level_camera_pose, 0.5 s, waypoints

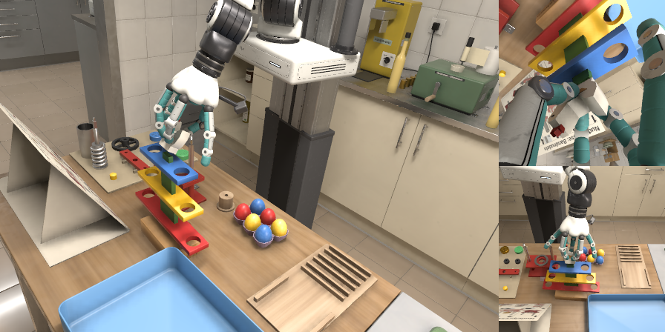R -125 366 697, -40 90 -18, -70 -42 -58, 21, tips 0 -19 146, 89 -29 145, 11 15 146, -11 14 146, -96 -31 142. Base. Camera 657, 5 52 85, 100 -9 0
R469592424460590482430458442021t500500500i500500500m500500500r500500500l500500500 B500500500

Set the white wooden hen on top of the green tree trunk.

R468593424468594489428469439006t500510495i500500499m501493497r499491496
